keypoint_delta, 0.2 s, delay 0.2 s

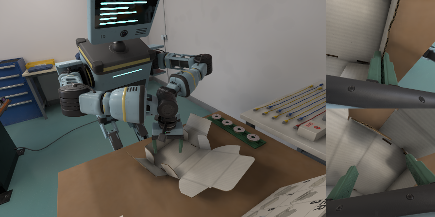R -22 467 539, -6 100 7, -100 -6 -1, 88. L -9 515 720, 1 100 -1, -69 1 73, 3. Base. Camera 575, -4 46 89, 100 9 0

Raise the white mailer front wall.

R488491473493503447508497550 L501512499502499500496500507 B500500500
